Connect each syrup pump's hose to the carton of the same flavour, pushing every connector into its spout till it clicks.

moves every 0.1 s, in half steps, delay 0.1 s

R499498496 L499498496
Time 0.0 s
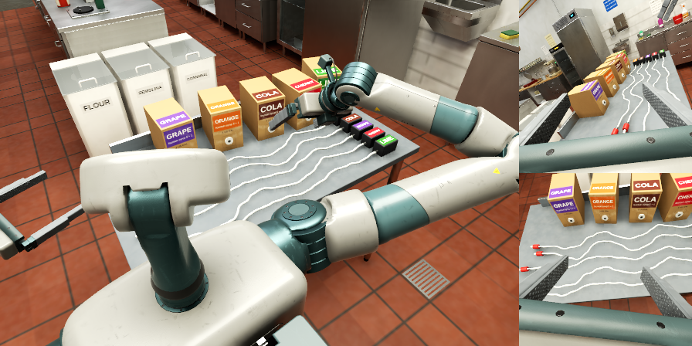C542 R522631448461573556591520536128e620605373 L380641397556507582578528444128e356708298

B499498502
B495494507
B490488514
B485482521
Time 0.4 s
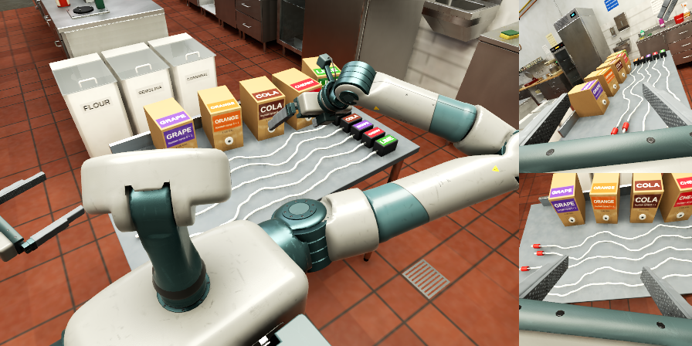C542 R521631448461573555590520538128e621605374 L380642395555507583579528445128e357708297

B480476527
B476470533
B473464540
B469460545
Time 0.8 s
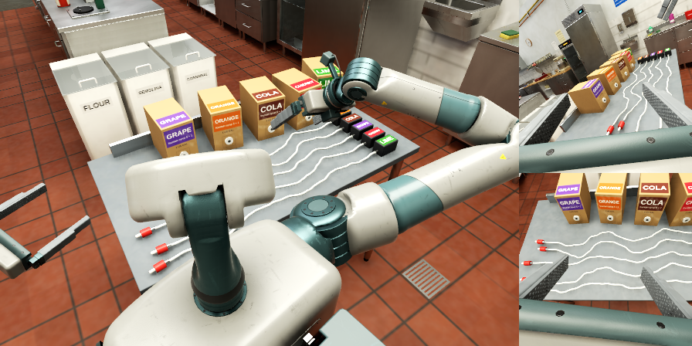C542 R522631451455573551586520547128e630605388 L388641383546507588584528454128e376708283

B466456550
B463452554
B461448557
B459446560
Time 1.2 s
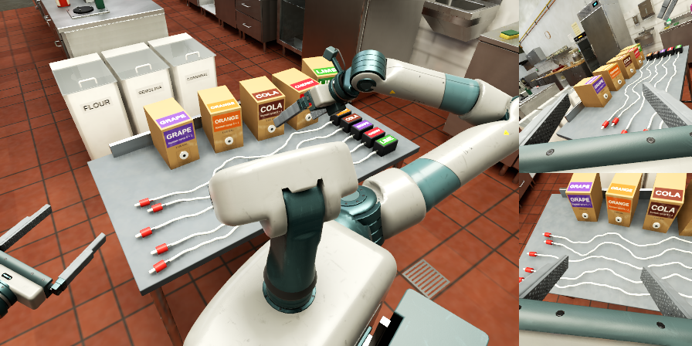C542 R523631455448573544579520558128e637605405 L400641370533507594590528466128e397708271

B459444562
B458443563
B457443563
B457443563
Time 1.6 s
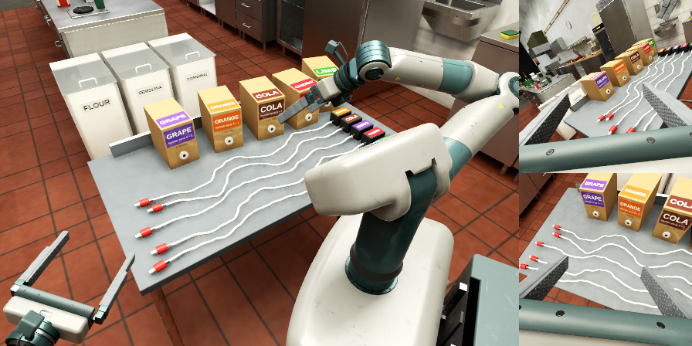C542 R524631461441573534566520572128e644605433 L418641354515507599595528483128e434708257

L502498498 B459444562
B460446560
B461449557
B463452554
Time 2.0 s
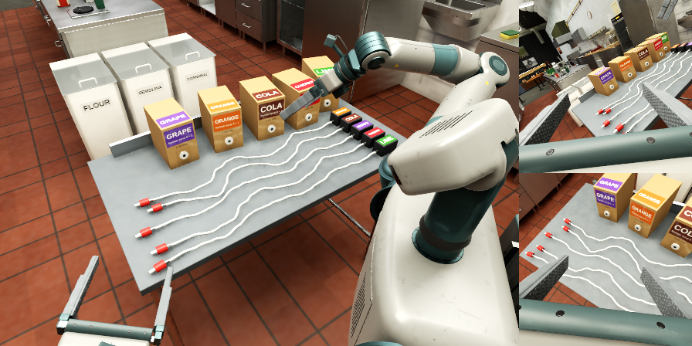C542 R523631468436573522552520583128e646605462 L439641343497507600596528501128e473708250

B467456550
B470461545
B473465539
B477470533
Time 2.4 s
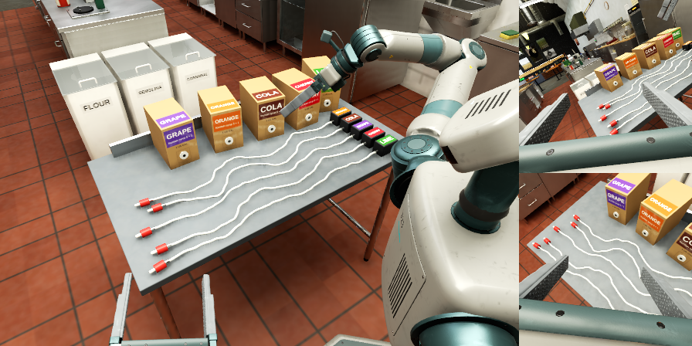C542 R521631472433573513539520590128e644605486 L456641337482507598595528515128e505708249

B481476527
B485483521
B490489514
B496494506
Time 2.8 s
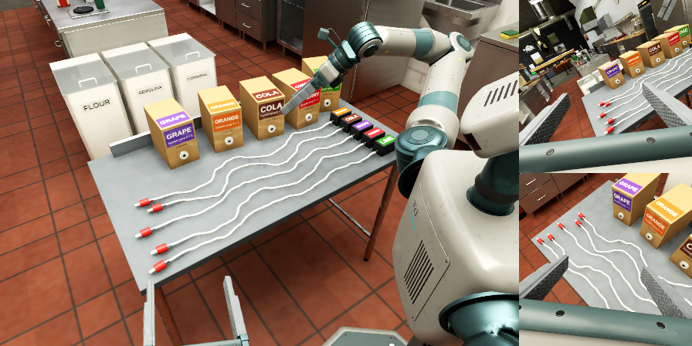C542 R520631474432573507532521592128e641605499 L466641334475507596593528522128e523708251

hold
hold
hold
hold
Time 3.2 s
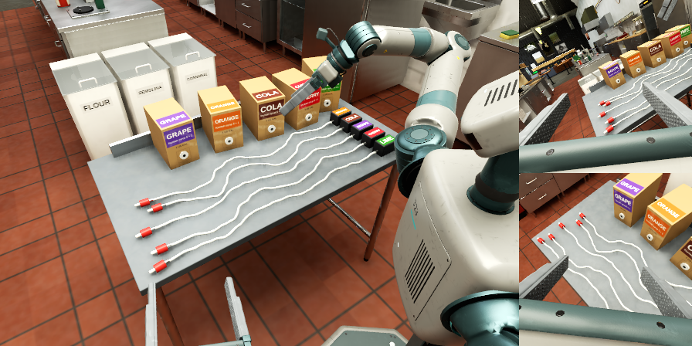C542 R519631474432573507532520593128e641605501 L466642334474507596593528523128e525708251

R507492531503508504478
R507486568505514505460
R509480606505522507460
R514478627507528509475
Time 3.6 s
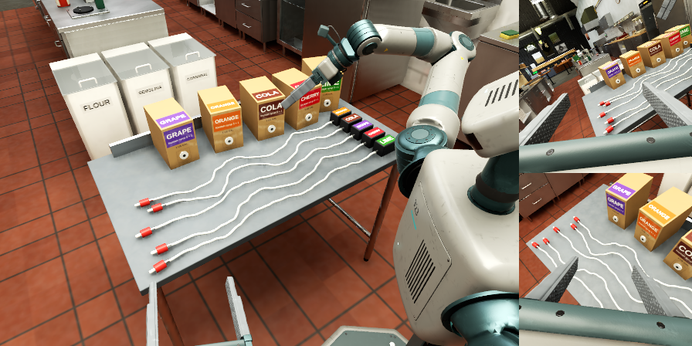C542 R520630481431572512536520591086e643605499 L466641334474507596593528523128e525708251

R520480641507532509500
R527486646509534509500
R535492646509534507500e533506481
R543500643507534505500
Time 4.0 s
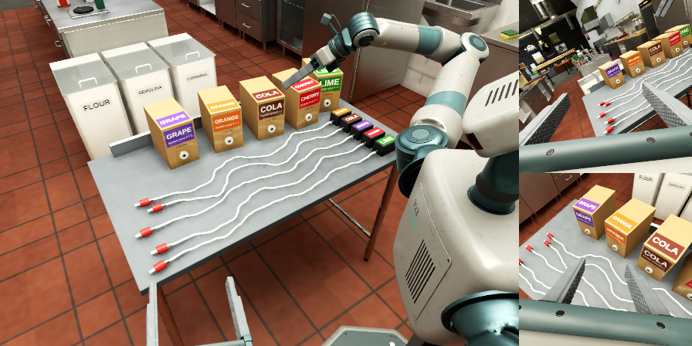C542 R523627505431568526551519584070e650604495 L466641334474507596593528523128e525708251

R552506640507532503500
R558514637506532501500
R566520633506532499500
R571526629506532499500
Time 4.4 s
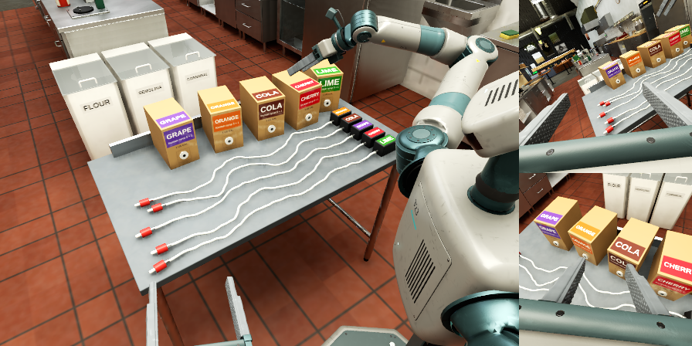C542 R531629529436566541565517574070e655605492 L466641334474507596593528523128e525708251

R576532624506532497500
R581538619503532495500
R587546614503532493500
R590552609503532493500e511506492
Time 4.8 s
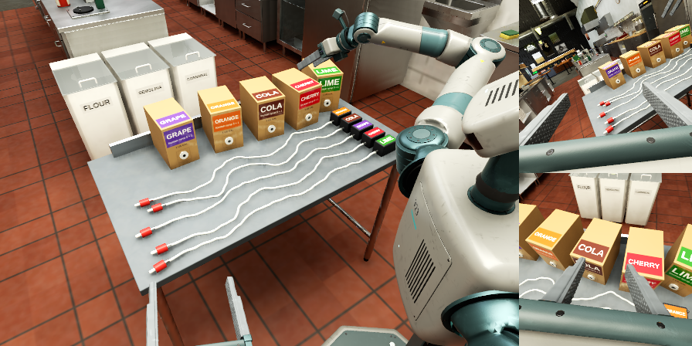C542 R545636553447566554579514560070e659605488 L466641334474507596593528523128e525708251

R593558601501530492500e509510494
R596562594501530492500e506510497
R599568588498528490500e506508497
R602572581498528488500e504510499
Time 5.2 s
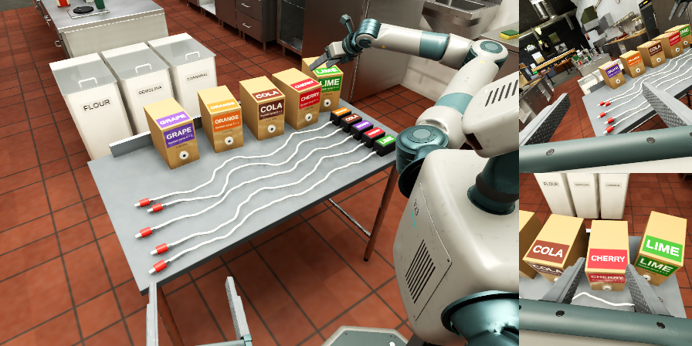C542 R559645569459568561588511547070e661606488 L466641334474507596593528523128e525708251

R603578573498528486500e500508502
R602584567498526486500
R594594560496526485500
R581604554496524486500
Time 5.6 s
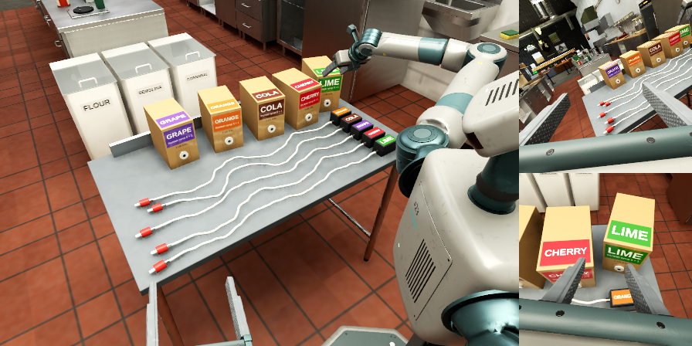C542 R575660582474571565594505533070e662608487 L466641334474507596593528523128e525708251

R556614548496516490500
R533620541
R513610530
R501588520
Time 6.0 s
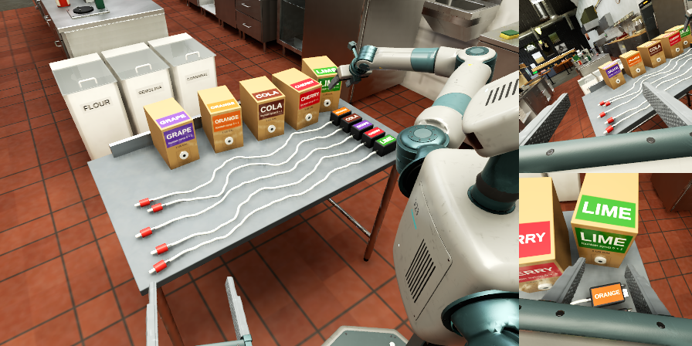C542 R584679591483574565597501524070e659612491 L466641334474507596593528523128e525708251

R497554509
hold
hold
hold
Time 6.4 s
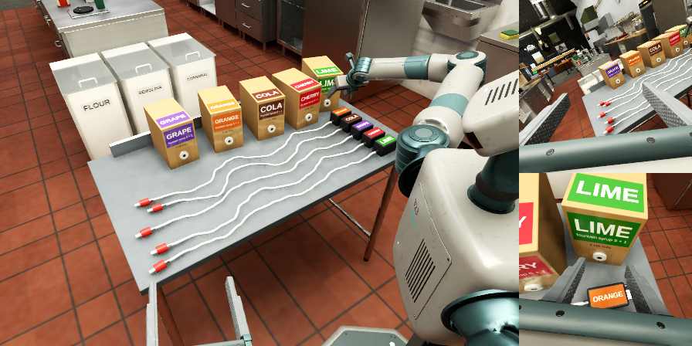C542 R584689593483574565597501524070e656616493 L466641334474507596593528523128e525708251

hold
R502498500
R498504511
R489514530500502500500e469516523
R479522548e453520534
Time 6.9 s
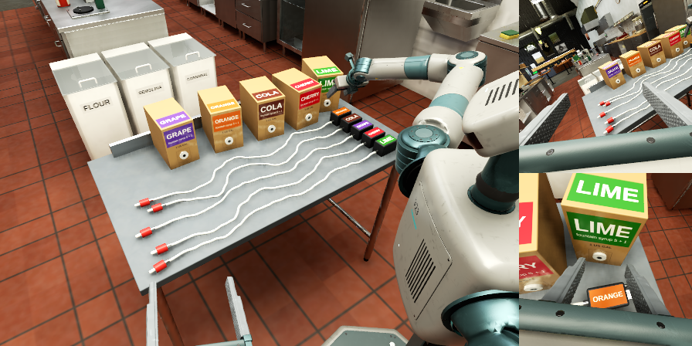C542 R584689593483574565597501524070e655616494 L466641334474507596593528523128e525708251

R475524559500500500500e445520537
R481518558502496500500e454518530
R494510552502490500500
R503500546502486500500
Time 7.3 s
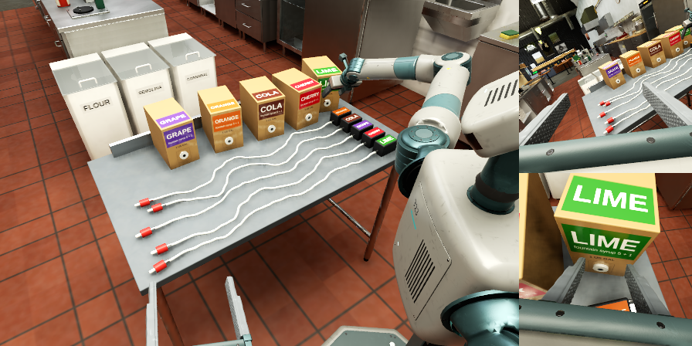C542 R580694603483574565597500525070e646619500 L466641334474507596593528523128e525708251

R510498551502482500500
R507500560502480502500
R507502560502480502500
R508498549504482501500
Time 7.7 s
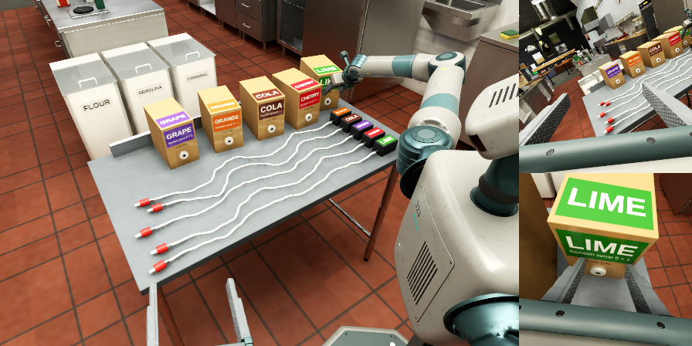C542 R582694610478575563595500533070e643620501 L466641334474507596593528523128e525708251

R503496532
hold
hold
hold
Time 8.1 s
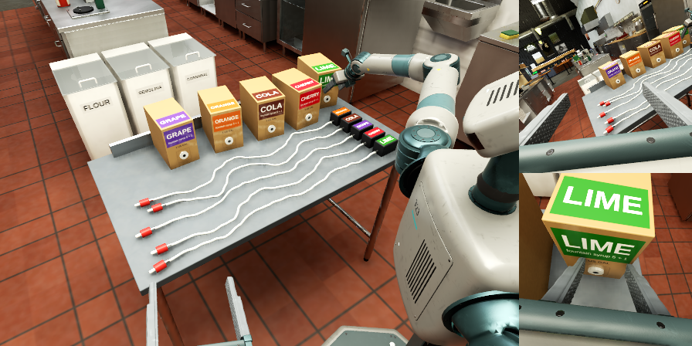C542 R583694614475574562593500538070e642621502 L466641334474507596593528523128e525708252

hold
R503492477502494502500
R512484446502492502500
R519476404500488500500e583470448
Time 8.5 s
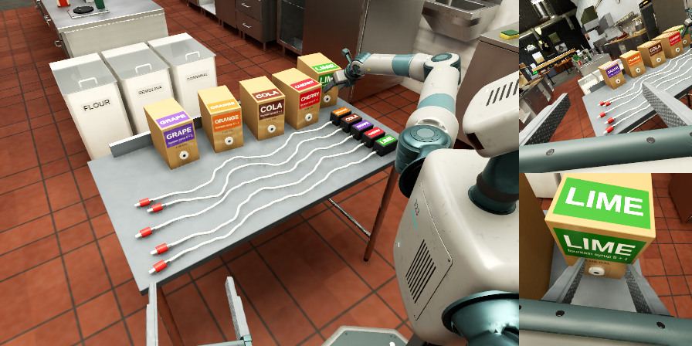C542 R583694613474574562592500539070e642621502 L466641334474507596593528523128e525708252

R517464374500488500500e597470434
R498464361500488500500
R476468360500486500497
R445478369498480500500
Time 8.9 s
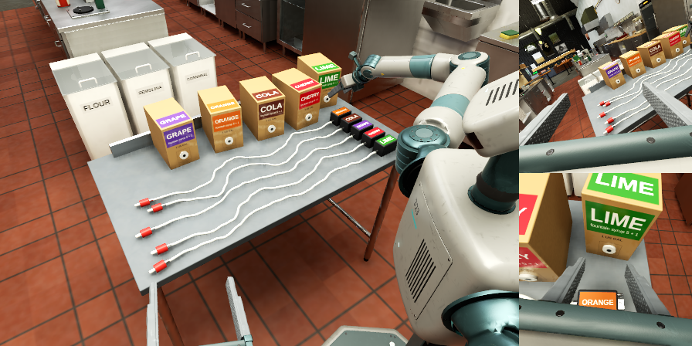C542 R584689593470574561590499544070e657616492 L466641334474507596593528523128e525708251

R422484377498474500500
R403488388498472500500
R391490398498472500496
R384492407498476500500
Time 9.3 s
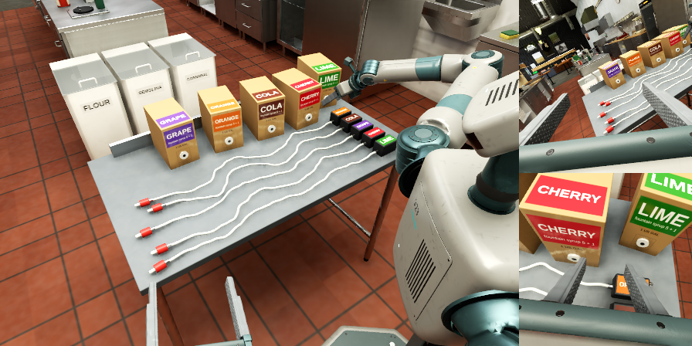C542 R571686573462574556583499556063e663613487 L466641334474507596593528523128e525708252

R381496411498478500500
R379496414498478500500e459518535
R381496413500478500497
R381494413500480500500
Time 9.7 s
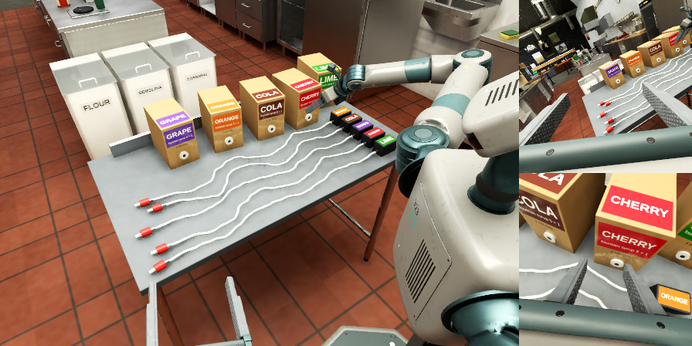C542 R551686559456574550574499567060e658614492 L466641334474507596593528523128e525708251

R381494413500480500500
R381494413500480500500
R381496415500480500497
R381496413500480500500
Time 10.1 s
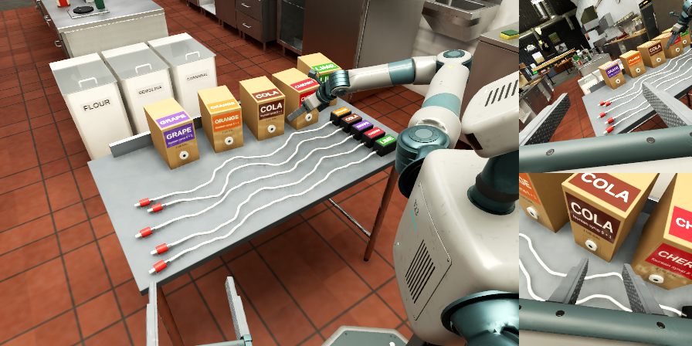C542 R528685542450574544565499576057e644618501 L466641334474507596593528523128e525708251

R381496415500480502500
R381496413498478502500
R381496415498478500496
R381496415500478500500
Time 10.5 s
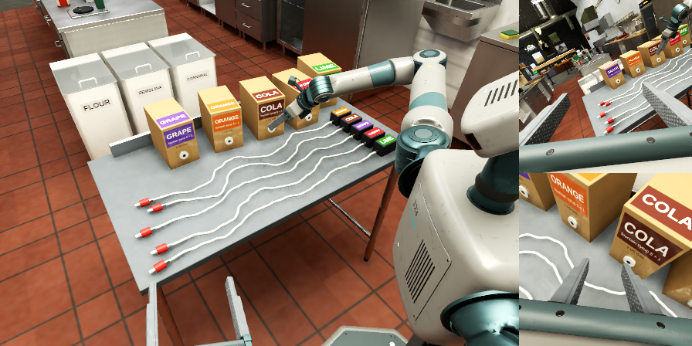C542 R510685530445574538557499582053e633619506 L466641334474507596593528523128e525708251

R379496416500478500500
R381498415500476500500
R379498416500474500500
R381498415500470500500
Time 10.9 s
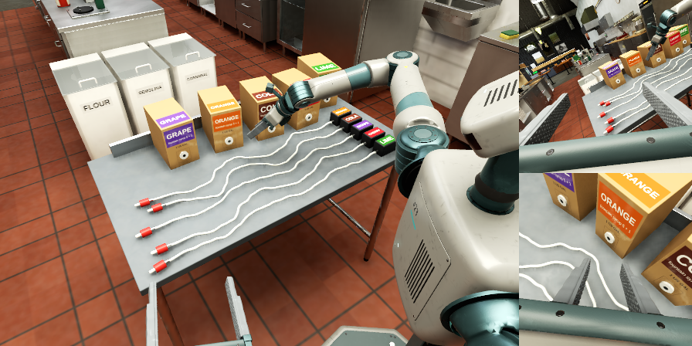C542 R489685516441575530545499589053e614622512 L466641334474507596593528523128e525708251

R379500416500468500500
R379500414500466500500
R379500414500466500500
R379500416500464502500e382514494
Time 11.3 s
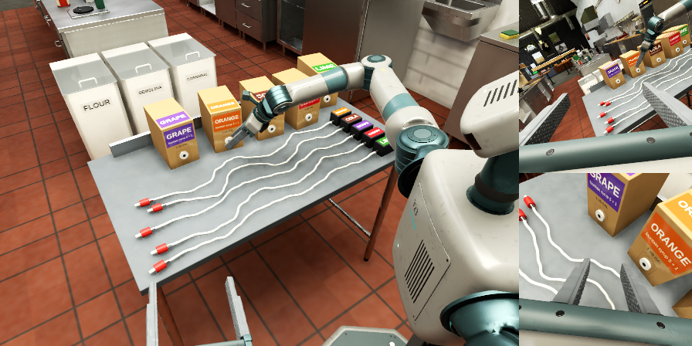C542 R468686502437575519528499596053e594626514 L466641334474507596593528523128e525708251

R379500416500464502500e385510490
R382500417500464502500
R381502415500462500500
R382502417500462500500
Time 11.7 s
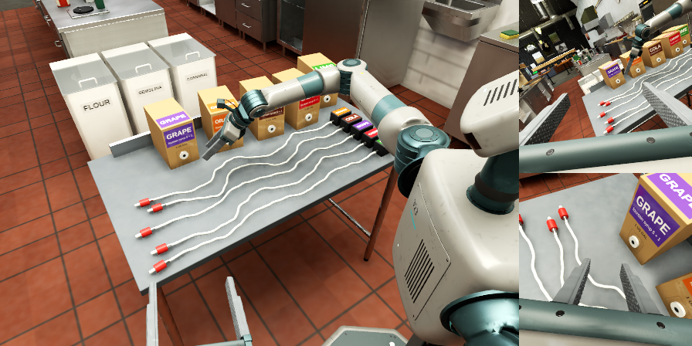C542 R448687488434575505507499600053e575628512 L466641334474507596593528523128e525708251

R379502416500462500500
R382502417500462500500
R381504415500462500500e378512448
R382504417500462500500e375512439
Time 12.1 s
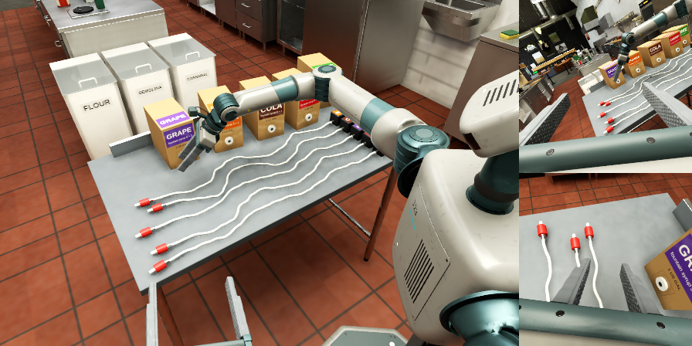C542 R427688474436576490484500599053e554631506 L466641334474507596593528523128e525708251

R384506419498464502500e378514432
R396516431500466502500
R415530447500472502500
R441548471500482502500
